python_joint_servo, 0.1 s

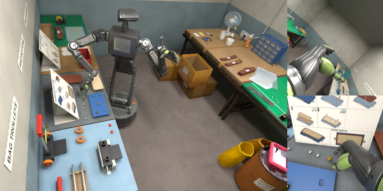R joints 84 38 -129 106 -158 75 -1, 525 -238 44, 53 23 -82, 39 -92 0, 16, tips 15 25 125, 15 69 126, 6 43 74, -10 40 66, -22 39 60. L joints 41 42 15 130 7 -80 102, 472 439 591, 99 -12 8, -10 -97 -22, 96, tips 15 12 123, 21 -106 124, 4 -106 125, -13 -107 122, -28 -104 102. Torso joints 465. Base. Camera 1685 335 1332, -72 -1 -70, -16 98 15
right.servo_j([1.474, 0.667, -2.258, 1.848, -2.763, 1.315, -0.017])
right.gripper.move(0.016)
right.move_thumb(0.015, 0.025, 0.125)
right.move_index(0.015, 0.069, 0.126)
right.move_middle(0.006, 0.043, 0.074)
right.move_ring(-0.010, 0.040, 0.066)
right.move_little(-0.022, 0.039, 0.060)
left.servo_j([0.714, 0.738, 0.258, 2.274, 0.114, -1.389, 1.781])
left.gripper.move(0.096)
left.move_thumb(0.015, 0.012, 0.123)
left.move_index(0.021, -0.106, 0.124)
left.move_middle(0.004, -0.106, 0.125)
left.move_ring(-0.013, -0.107, 0.122)
left.move_little(-0.028, -0.104, 0.102)
torso.move(0.465)
base.move(0.000, 0.000, 0.000)

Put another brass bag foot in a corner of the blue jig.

right.servo_j([1.433, 0.622, -2.246, 1.751, -2.762, 1.272, -0.020])
right.move_little(-0.021, 0.039, 0.060)
